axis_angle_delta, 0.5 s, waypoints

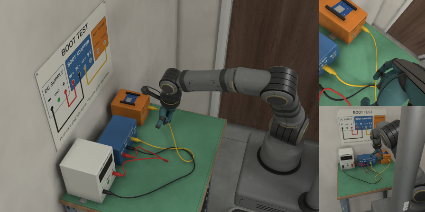R 464 81 124, 19 48 -86, -9 -86 -50, 25, tips 13 13 91, 14 66 91, 5 37 62. Base. Camera 159 953 1061, 25 -70 -67, -95 -32 -1

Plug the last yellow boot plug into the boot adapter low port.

position: -0.4 0.1 0.0; rotation: -0.40 0.92 0.06 0.4; gripper: 2.6; thumb: 0.0 0.0 0.1; index: 0.0 0.0 0.0; middle: 0.0 0.0 0.0
base: 0.0 0.0 0.0
